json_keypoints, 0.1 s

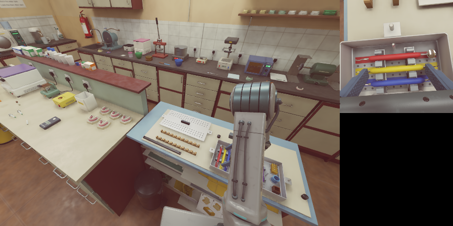R 484 -79 40, 13 40 -91, 95 -30 0, 110. Base. Camera 7 165 725, 75 14 -64, 18 -98 0
{"arm": {"points": [468.0, -127.7, 148.4, 421.7, -59.4, 39.7, 545.5, -98.9, 39.9]}, "base": [0.0, 0.0, 0.000]}

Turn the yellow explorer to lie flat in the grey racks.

{"arm": {"points": [468.0, -127.1, 159.5, 420.4, -62.4, 49.1, 544.3, -101.9, 49.1]}, "base": [0.1, 0.0, 0.000]}
